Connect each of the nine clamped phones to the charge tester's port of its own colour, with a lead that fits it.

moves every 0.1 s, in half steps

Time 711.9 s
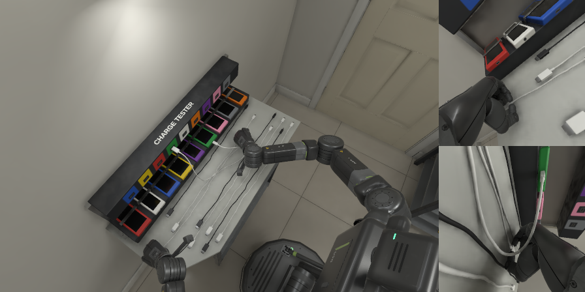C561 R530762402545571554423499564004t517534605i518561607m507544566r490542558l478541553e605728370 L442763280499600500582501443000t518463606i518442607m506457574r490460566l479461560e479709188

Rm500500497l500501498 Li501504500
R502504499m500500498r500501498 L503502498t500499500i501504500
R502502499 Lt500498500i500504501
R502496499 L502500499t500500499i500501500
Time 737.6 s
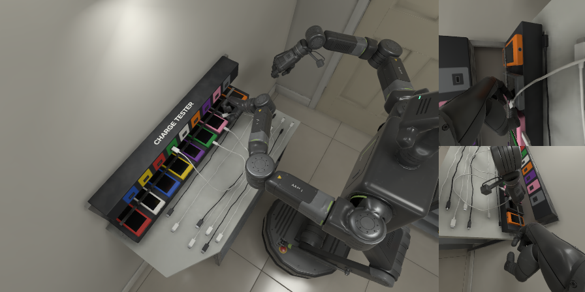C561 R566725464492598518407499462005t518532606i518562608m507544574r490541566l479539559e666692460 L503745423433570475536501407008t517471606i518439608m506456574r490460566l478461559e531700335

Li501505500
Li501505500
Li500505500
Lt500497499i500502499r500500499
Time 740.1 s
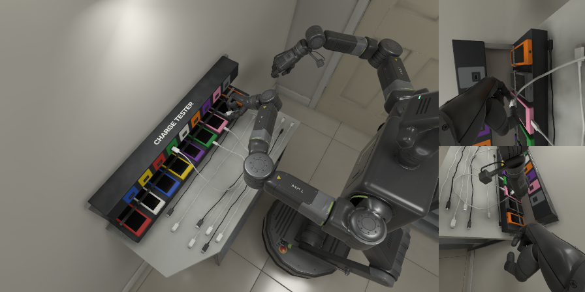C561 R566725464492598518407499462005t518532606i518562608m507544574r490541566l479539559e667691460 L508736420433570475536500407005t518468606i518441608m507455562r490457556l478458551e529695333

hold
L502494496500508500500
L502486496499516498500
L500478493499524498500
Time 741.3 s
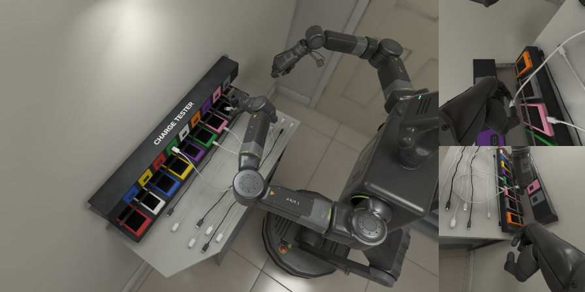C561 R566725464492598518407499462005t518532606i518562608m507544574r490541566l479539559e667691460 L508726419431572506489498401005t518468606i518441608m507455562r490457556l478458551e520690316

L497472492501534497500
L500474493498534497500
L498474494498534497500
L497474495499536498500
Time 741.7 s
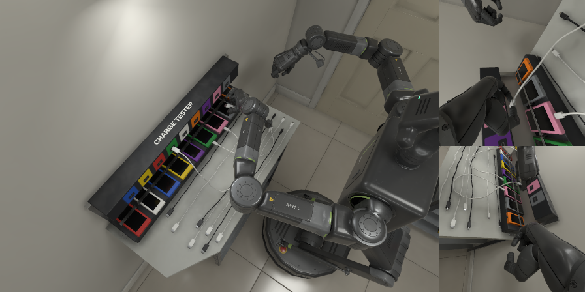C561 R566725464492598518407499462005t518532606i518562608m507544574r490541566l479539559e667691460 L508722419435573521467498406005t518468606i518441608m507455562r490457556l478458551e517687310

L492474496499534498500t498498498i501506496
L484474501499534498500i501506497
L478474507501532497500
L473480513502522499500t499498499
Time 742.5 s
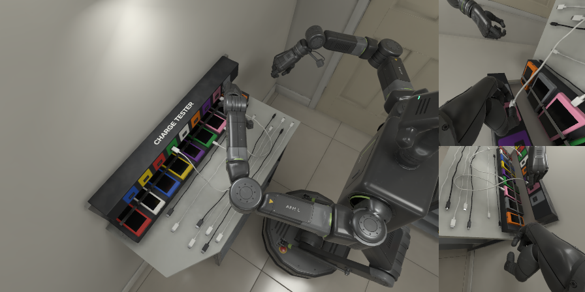C561 R566725464492598518407499462005t518532606i518562608m507544574r490541566l479539559e667691460 L501716423445574538442499418005t517468606i518441608m507455562r490457556l478458551e517686309

hold
hold
L497498499500498500500
L494498502500496500500
L493498504
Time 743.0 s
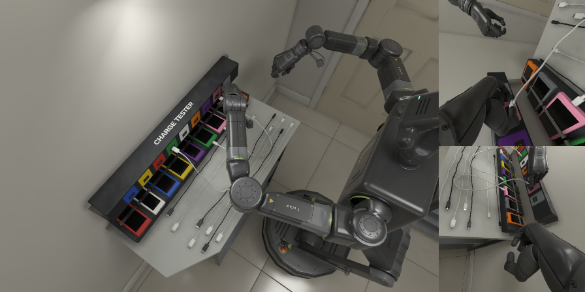C561 R566725464492598518407499462005t518532606i518562608m507544574r490541566l479539559e667691460 L501716423444574537443499418005t517468606i518441608m507455562r490457556l478458551e517686310

L493498504
L492498503
L494498502
hold
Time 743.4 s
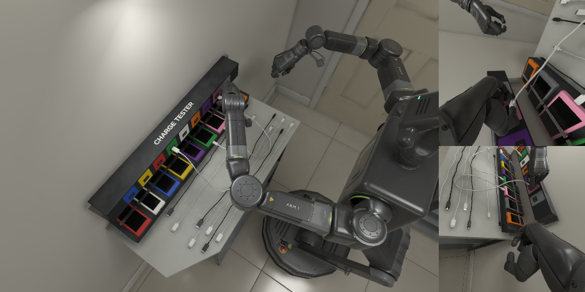C561 R566725464492598518407499462005t518532606i518562608m507544574r490541566l479539559e667691460 L499716425444574537444499417005t517468606i518441608m507455562r490457556l478458551e518686311

L499496498
hold
hold
hold
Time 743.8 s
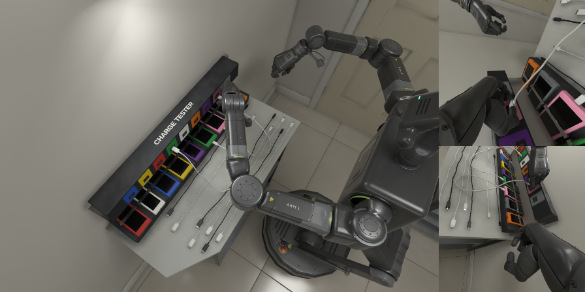C561 R566725464492598518407499462005t518532606i518562608m507544574r490541566l479539559e667691460 L499716425444574537444499417005t517468606i518441608m507455562r490457556l478458551e518686311

L499498498t500497498i502507496
L497498499500502500500t500494497i502510495m500500501
L496498501i502510494
L496500501t500492496i502512493
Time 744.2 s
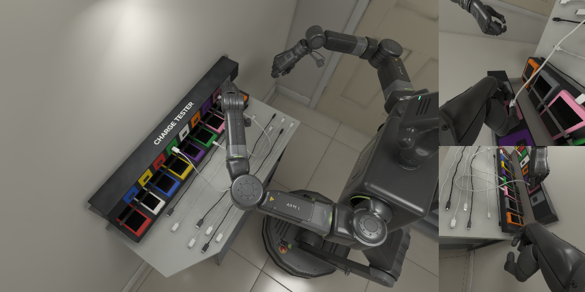C561 R566725464492598518407499462005t518532606i518562608m507544574r490541566l479539559e667691460 L499716425445574537443498418005t517468607i519441608m507455563r490457556l478458551e518686312

L493500500t500490494i502514491
L493500500500502500500t500488493i502515490m500500499
L494500502t500486492i501516489
Lt501484491i500518488
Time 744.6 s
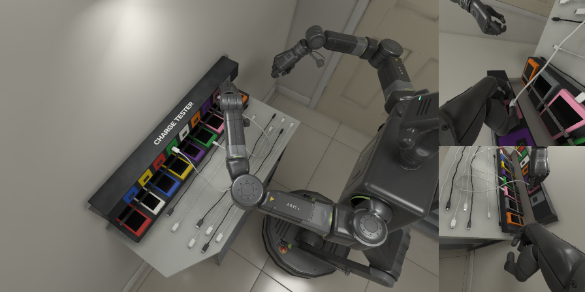C561 R566725464492598518407499462005t518532606i518562608m507544574r490541566l479539559e667691460 L498716425445575538442498418004t518468606i520441608m507455562r490457556l478458551e518686312

L495500503t501484490i501519487
L492500503t501483490
hold
hold
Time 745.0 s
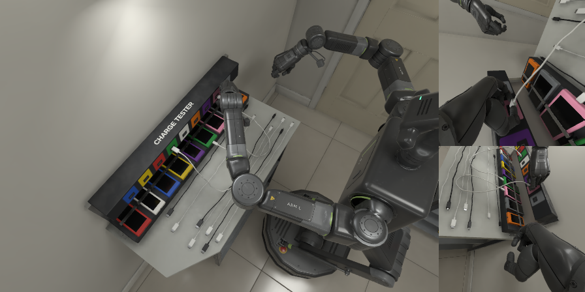C561 R566725464492598518407499462005t518532606i518562608m507544574r490541566l479539559e667691460 L498716425445575538442498419005t519468607i519441608m507455562r490457556l478458551e518686313

L493500500500500500500t500481489i504521486
hold
hold
L498500497t499483491i503518489
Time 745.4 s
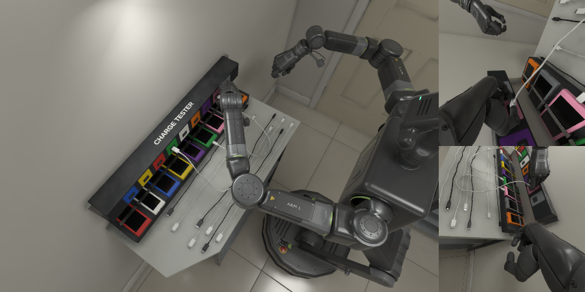C561 R566725464492598518407499462005t518532606i518562608m507544574r490541566l479539559e667691460 L498716425445575538442498419005t519468607i519442608m507455562r490457556l478458551e518686313

L502498496t500493497i501508496
L502498496t500501500i500499500
L504498495
L508500490502498503500t500502500i500498500e497492488
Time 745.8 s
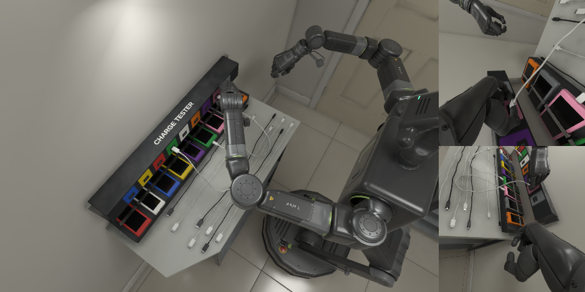C561 R566725464492598518407500462005t518532606i518562608m507544574r490541566l479539559e667691460 L499716425445575538442498419006t519469607i519440608m507455562r490457556l478458551e518686312

L513504484505496504500t500503500i500498500
L518504481506496506500t500505501i499497499
L517504479506496506500t500503500
L513502487505498504500t500500499i500498500m500500501r500500501
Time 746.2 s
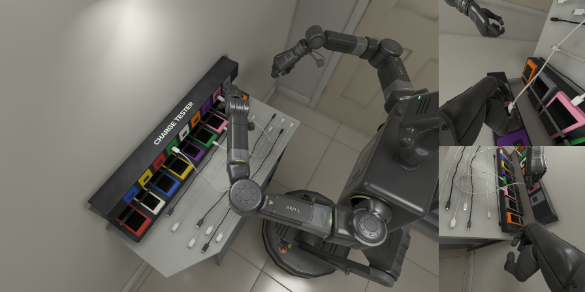C561 R566725464492598518407499462005t518532606i518562608m507544574r490541566l479539559e667691460 L501717422441571539444499417012t519473607i518437608m507455562r490457556l478458551e517686308

Li500498500m500501505r500501502l500501501
Lt499498499m500502507r500502506l501502505
L501498497m500501508r500501504l500502504
Lm500500506r500503505l501502506
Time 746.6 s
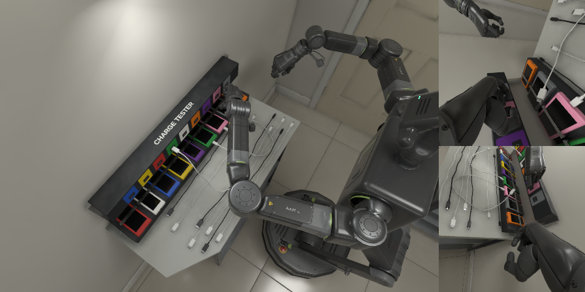C561 R566725464492598518407499462005t518532606i518562608m507544574r490541566l479539559e667691460 L502717422441571539444500417010t518471606i518436608m507457570r490459561l478460555e516686307

Lm500500505r500502504
Ll501500504
Lr500500502l500500502
L502498496500498500500t499501500i499498500
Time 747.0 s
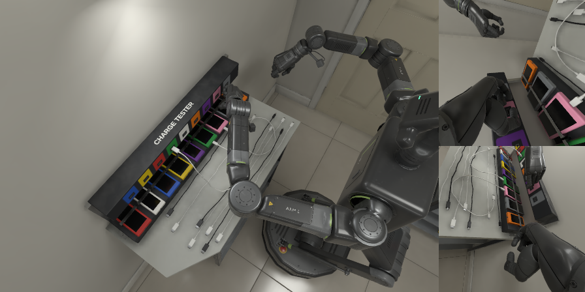C561 R566725464492598518407499462005t518532606i518562608m507544574r490541566l479539559e667691460 L502717422441571539444500417010t518471606i518435608m507457574r490461564l479461559e516686307

L507500493500492500500r500499501
L517502489500484500500r500499501
L527502482500474500500r500499501
L533504481500466500500
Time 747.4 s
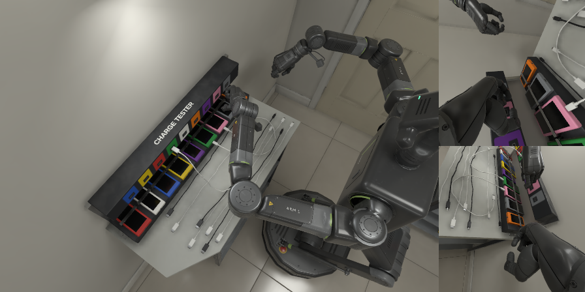C561 R566725464492598518407499462005t518532606i518562608m507544574r490541566l479539559e667691460 L505718420437571532455499411012t517472606i517434608m507457574r490460566l478461559e516685306

L534508480500460500500e503496512
L534512482500458500500
L531514485500458500500
L527518487500458500500
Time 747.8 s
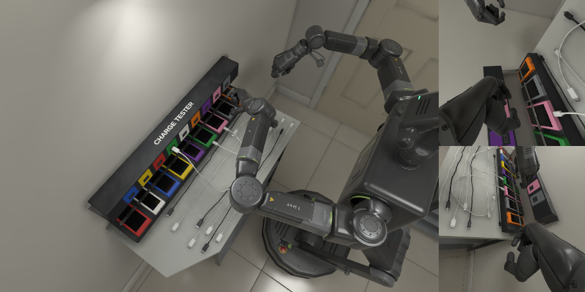C561 R566725464492598518407499462005t518532606i518562608m507544574r490541566l479539559e667691460 L510720417431571516477499403012t517472606i517434608m507457574r490460566l478461559e517685310

L524522489500458500500
L522524490500458500500
L521526491500458500500
L516528492500458500500
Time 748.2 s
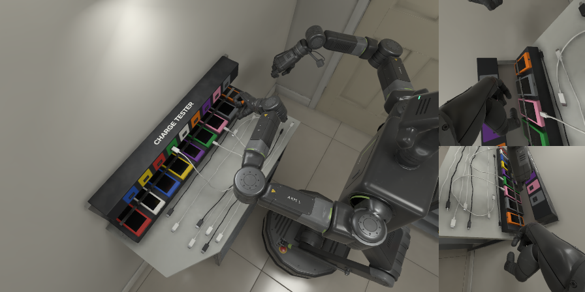C561 R566725464492598518407499462005t518532606i518562608m507544574r490541566l479539559e667691460 L514725414430571494507499400012t517472606i517434608m507457574r490460566l478461559e520688318

L514528493500460500500
L514528493501460502500
L514530493501458502500e531512554
L514530493500458500500
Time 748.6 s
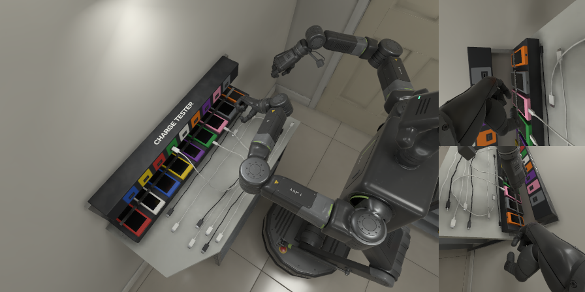C561 R566725464492598518407499462005t518532606i518562608m507544574r490541566l479539559e667691460 L517732412433571476534500406012t517472606i517434608m507457574r490460566l478461559e525692327

L513530494500458500500
L513532494500460500500
L510538493500458500500
L509544492500460500500
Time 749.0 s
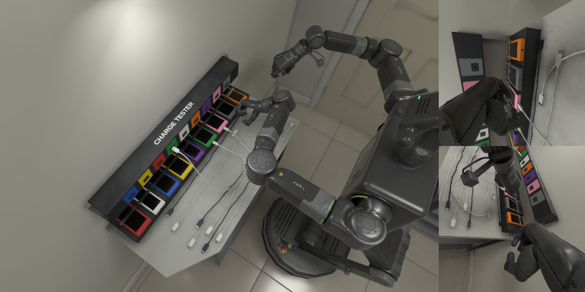C561 R566725464492598518407499462005t518532606i518562608m507544574r490541566l479539559e667691460 L519738411443571459558500419012t517472606i517434608m507457574r490460566l478461559e532695336

L507552493500462500500
L504558492500466500500
L501554494500474500500
L499542496500484500500
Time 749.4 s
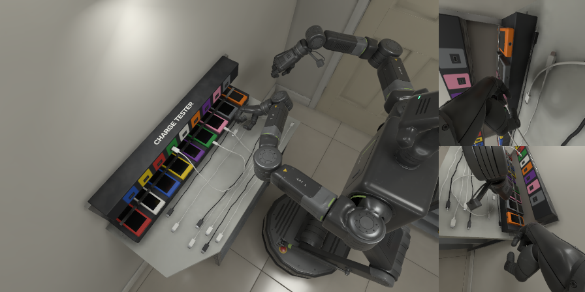C561 R566725464492598518407499462005t518532606i518562608m507544574r490541566l479539559e667691460 L520748410452571449573499431012t517472606i517434608m507457574r490460566l478461559e539702342

L498522497501492502500
hold
hold
hold
L493508497500504500500
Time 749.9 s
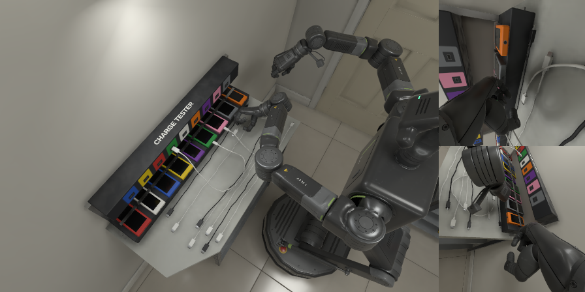C561 R566725464492598518407499462005t518532606i518562608m507544574r490541566l479539559e666691460 L520751410453571447575500434012t517472606i517434608m507457574r490460566l478461559e540704343

L486522497500506500500
L481534496500506500500
L481536496500504500500
L480536499500502500500
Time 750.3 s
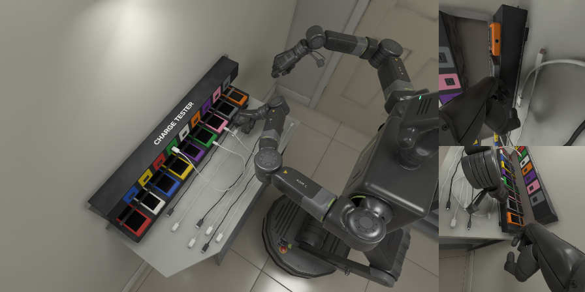C561 R566725464492598518407499462005t518532606i518562608m507544574r490541566l479539559e666691460 L518756410451571449572500431011t517472606i518436608m507457574r490460566l478461559e539707342

L481532501e512526499
L492520503
Li499496500
hold
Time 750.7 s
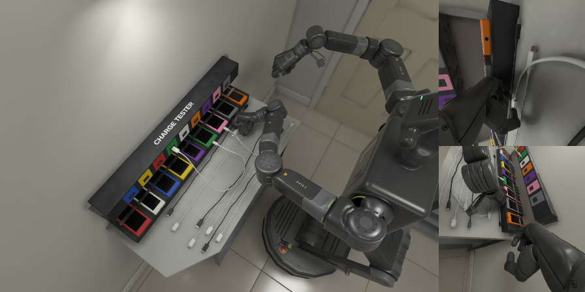C561 R567725464492598518407499462005t518532606i518562608m507544574r490541566l479539559e666691460 L517760410450571450571501430010t517472606i518437607m507457574r490460566l478461559e541710341

Li499495501
Li499494501
L493504500t501499500i500499501
L493506500t501495498i501504499m500500499r500500499l501500499
Lt501490496i501508497m500500497r500500497l501500497
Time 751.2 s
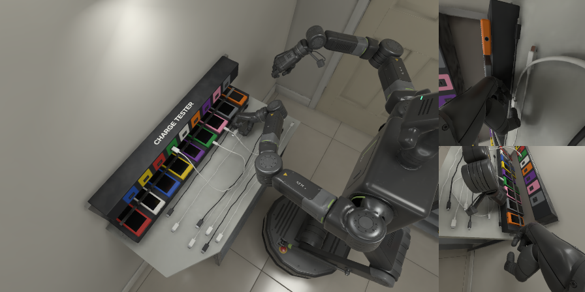C561 R566725464492598518407499462005t518532606i518562608m507544574r490541566l479539559e666691460 L517760410450571450571502430009t517471606i518437607m507457574r490460566l478461559e540710341

L492508498t500499500i500498501m500499501r500500501l500500501
L495512496i499494503l500500501
L498516497i498491505r500500502
L496518498i498490505
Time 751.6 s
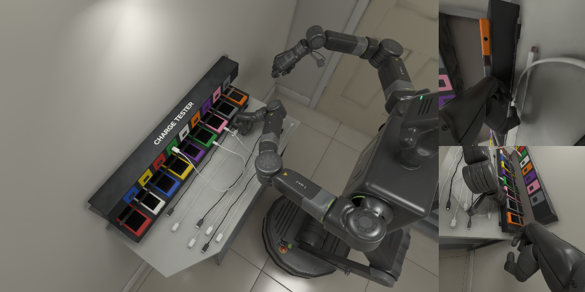C561 R566725464492598518407499462005t518532606i518562608m507544574r490541566l479539559e666691460 L516761410450571450572502430005t518469606i519443604m507456574r490460566l479461559e541711341

Li498489506
Li498488506
Li498487507
Li497486507
L496516498t500502500i497482507
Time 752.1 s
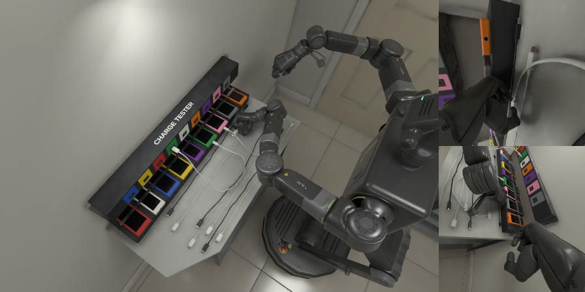C561 R567725464492598518407499462005t518532606i518562608m507544574r490541566l479539559e666691460 L516761410450571450572502431006t518469606i519441605m507456575r490460566l479461559e541711342

L498506497499500498500i497481507
L499498496499502498500t500502501i497481507
L495496496497512499500i497483506
L489500495496524498500
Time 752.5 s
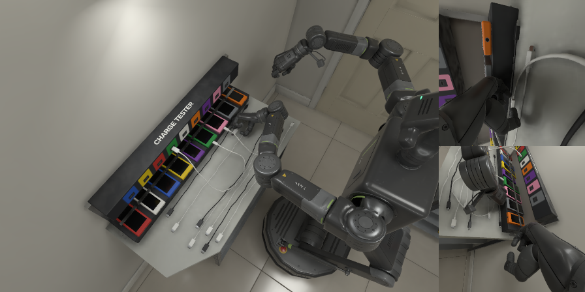C561 R566725464492598518407499462005t518532606i518562608m507544574r490541566l479539559e666691460 L517760410448571453568501427015t518471607i516427612m507456575r490460566l479461559e539711340

L489502498496530498500i499492501e472504468
L490500499497526499500i500496499e481514472
L495502503497516499500i500499499e493516483
Li501502498
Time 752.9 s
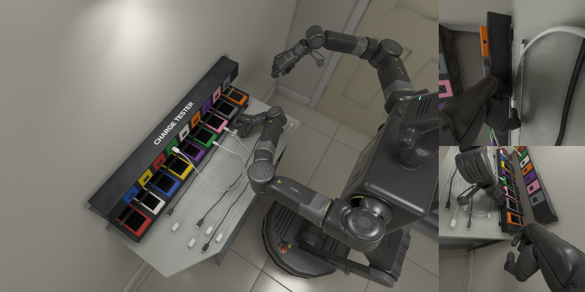C561 R566725464492598518407499462005t518532606i518562608m507544574r490541566l479539559e666691460 L516761410441570461556500417016t518472607i516425611m507456575r490460566l479461559e535713334

Li501503498
L497498499i501504497
Li501504498
Li501504498
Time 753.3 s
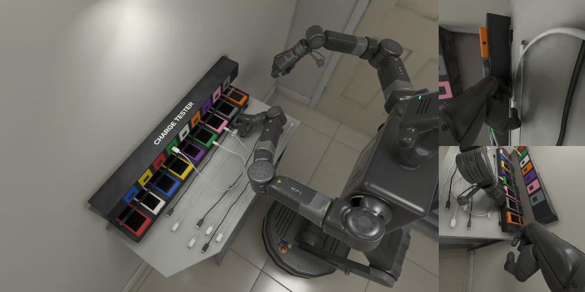C561 R566725464492598518407499462005t518532606i518562608m507544574r490541566l479539559e666691460 L515761410441570460556500417013t518472607i517431608m507456575r490460566l479461559e535713334

hold
Li500504500
L501500497t500499499i501504499m500500499
L501502497t501489495i502512495m500500497r500500498l500499498
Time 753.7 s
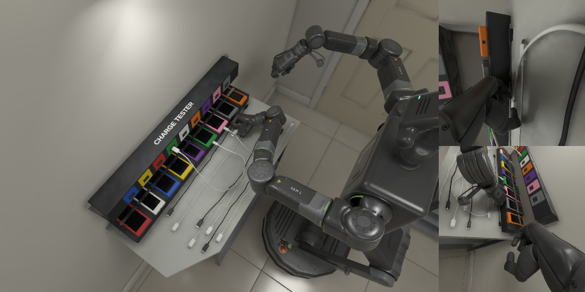C561 R566725464492598518407499462005t518532606i518562608m507544574r490541566l479539559e666691460 L515761410441570460556500417010t518471606i518436607m507456574r490460566l479461559e535713334

L502504496t502479490i504519489r500500497l501500497
L502504496t502480490i503517490m500500497r500500497l501500497
L502506496t500503501i499496502m499500502r500500502l500500502
L502508496t500504502i499496503m499500502r500500502l500500502
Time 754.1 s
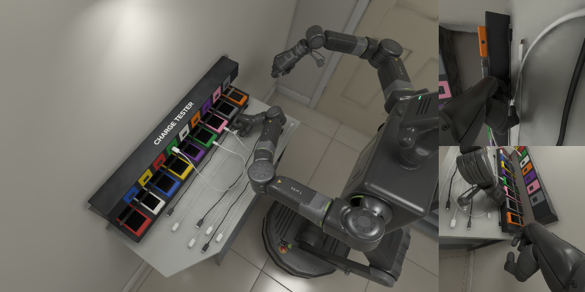C561 R566725464492598518407499462005t518532606i518562608m507544574r490541566l479539559e667691460 L515762410441570460556500417004t517467605i519439606m506456573r490460565l479461558e535713334

Lt500505501i498495503m500500503
L501504497t500504502r500500501l500500501
Li499496502
Lt501502501i499496502
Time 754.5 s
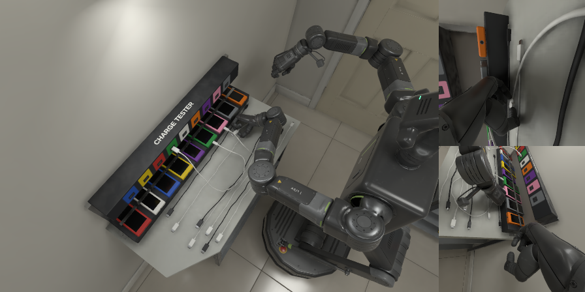C561 R566725464492598518407499462005t518532606i518562608m507544574r490541566l479539559e666691460 L516762410441570460556500417009t517470606i518436607m507456574r490460566l479461559e535713334

hold
Li499497502
L501502497t502502501
L499500498t501500500i500500501
L498498497t501496499i501504499m500500498r500499498l500500498
L497498495500496500500t501492497i501507497m500500497r500500497l501500497
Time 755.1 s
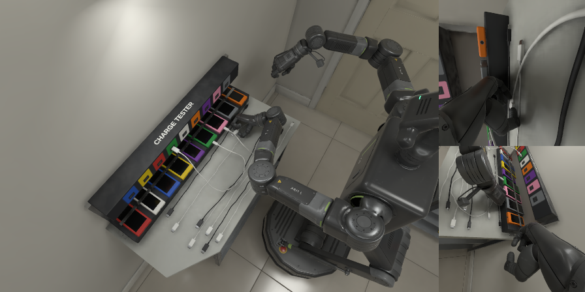C561 R566725464492598518407499462005t518532606i518562608m507544574r490541566l479539559e666691460 L515762410441571460556500417009t517470606i518436608m507456574r490460566l479461559e535713334

L496500493m500500497
L499502496500496500500t500497499i500503499m500500497r500500497l501499497
L501504497t500502501i499498501m500500497r500500497
Lm500500497l500499498
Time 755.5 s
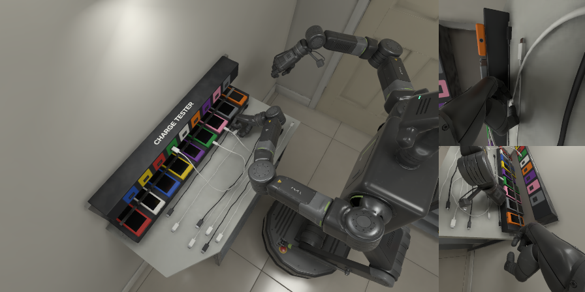C561 R566725464492598518407499462005t518532606i518562608m507544574r490541566l479539559e667691460 L515762410442570459558500419005t517467605i518439606m507456570r490460562l479460555e536714335

Lt501501501i500499501m500500499r500499500l500500501
Lm500501502r500499502
hold
Li500500501m500500503r499500502l500501502
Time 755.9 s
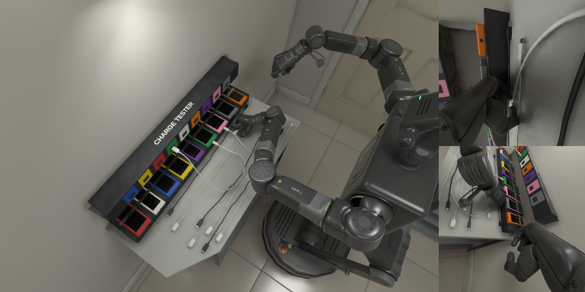C561 R566725464492598518407499462005t518532606i518562608m507544574r490541566l479539559e666691460 L515762410442571459558500419005t517468606i518439606m507457571r490459563l479460557e536714335

Lt501497499i500503500
Lt501493498i501506498m500499498r500500499l500500499
Lt502490496i502509496m500500497r500500497l501500498
Lt502490496i502509496
Lm500500497r500500497l501499498
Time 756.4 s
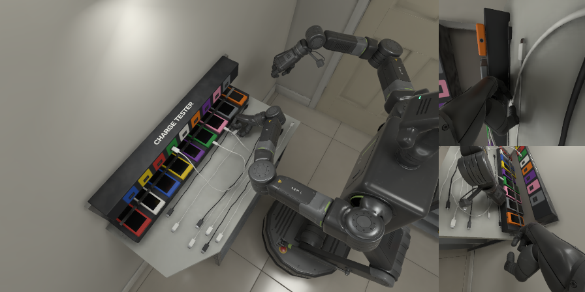C561 R566725464492598518407499462005t518532606i518562608m507544574r490541566l479539559e666691460 L515762410442571459558500419004t517467605i519439606m507456569r490459561l479461555e536714335

Lm500500497r500500497l500499498
Lm500500497l500500498
L501502494m500500497r500499497l500500498
L502498496
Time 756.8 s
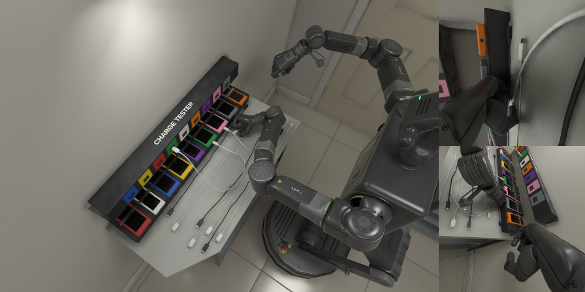C561 R566725464492598518407499462005t518532606i518562608m507544574r490541566l479539559e666691460 L515762410442571459558500419004t517466606i519439607m507456565r490459558l479460553e536714335

L502494496
L504488495500500500500t501490495i501510496m500499498r500499498l500499499
L507480496t501491496
L509474496t500494497i500506498l500499499
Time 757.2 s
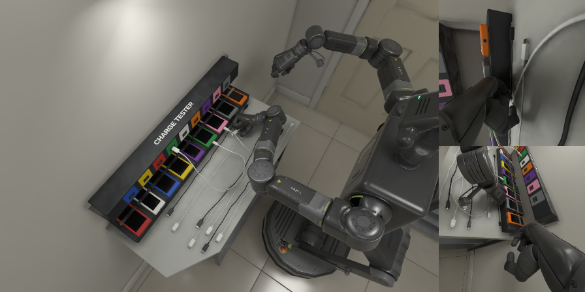C561 R566725464492598518407499462005t518532606i518562608m507544574r490541566l479539559e667691460 L516760410443571459558500419004t518467606i518440607m507455563r490458556l478459551e535713334

L512472497t501496498i501504498r499499499l500499499
L514472496
L516472494
L512476497t500495498i500504499
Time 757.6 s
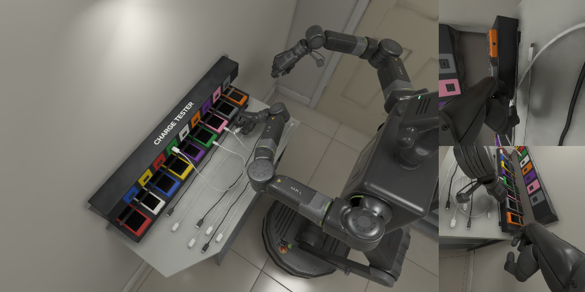C561 R566725464492598518407499462005t518532606i518562608m507544574r490541566l479539559e667691460 L518755409442571459558500419005t518467606i519440607m507455563r490457555l478458551e535711335

L509482496
L506488498
hold
hold
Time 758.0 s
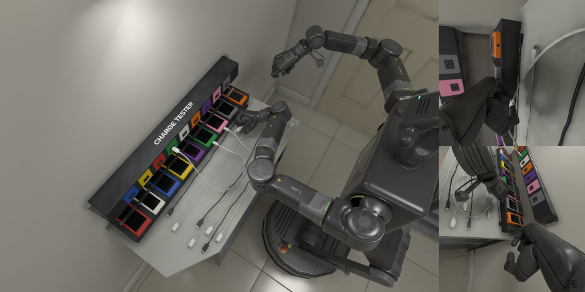C561 R566725464492598518407499462005t518532606i518562608m507544574r490541566l479539559e667691460 L519753409443571459558500419004t517467606i518440608m507455563r490457555l478458551e535710335

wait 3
L502486496500508500500
L503470498500514500500
L505450497500524500500e473468477
L505440497501530497500
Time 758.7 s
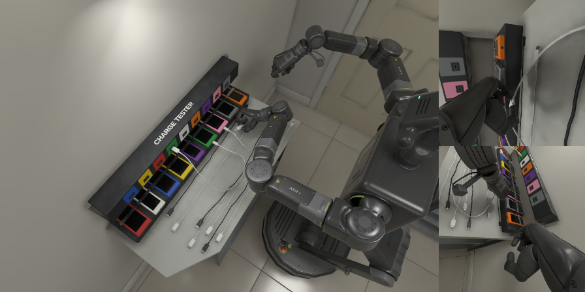C561 R566725464492598518407499462005t518532606i518562608m507544574r490541566l479539559e667691460 L519749410439571463552500414004t517467606i518440608m507455563r490457555l478458551e532708333

L506436498501536497500
L502440499499538498500
L498448501500536500500
L494452502500536500500
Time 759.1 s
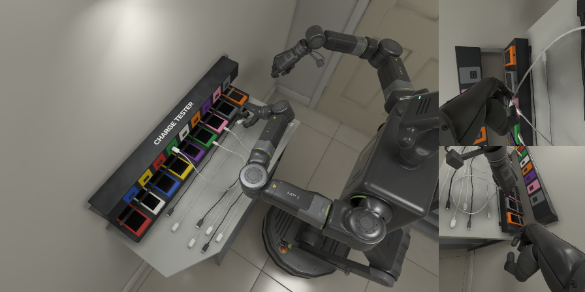C561 R566725464492598518407499462005t518532606i518562608m507544574r490541566l479539559e667691460 L520738410433571478530499405004t517467606i518440608m507455563r490457555l478458551e526702326

L492458503499536498500
L488460503499538498500
L485464503501538497500e477474458
L485466503502538499500i501505497
